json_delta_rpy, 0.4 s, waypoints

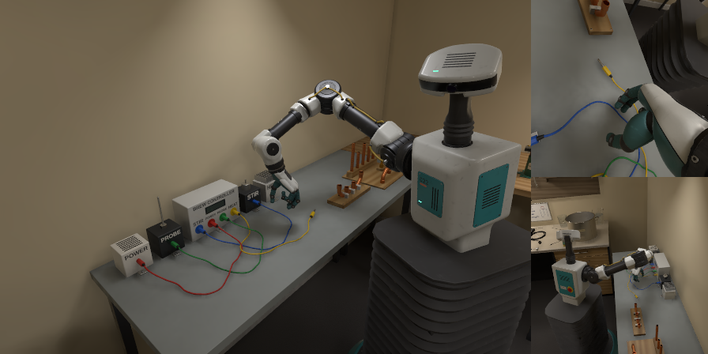R 369 -398 98, 28 -15 -95, -87 38 -32, 47, tips 15 15 124, 23 78 125, 6 78 126, -10 40 66, -22 39 59. Base. Camera 758 578 661, -30 -87 -40, -94 34 -4

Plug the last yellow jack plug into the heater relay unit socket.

{"arm": {"position": {"x": -16.5, "y": 43.3, "z": -13.6}, "rotation": {"roll": 4.4, "pitch": -1.5, "yaw": -14.8}, "grip": 0.50, "thumb": {"thumb_x": -0.1, "thumb_y": -0.5, "thumb_z": -0.1}, "index": {"index_x": 0.0, "index_y": -0.1, "index_z": 0.0}, "middle": {"middle_x": 0.0, "middle_y": 0.2, "middle_z": 0.0}, "ring": {"ring_x": -0.1, "ring_y": 0.5, "ring_z": -0.4}, "little": {"little_x": 0.0, "little_y": -0.1, "little_z": 0.0}}, "base": {"forward": -0.1, "left": 0.2, "turn_left": 0.0}}
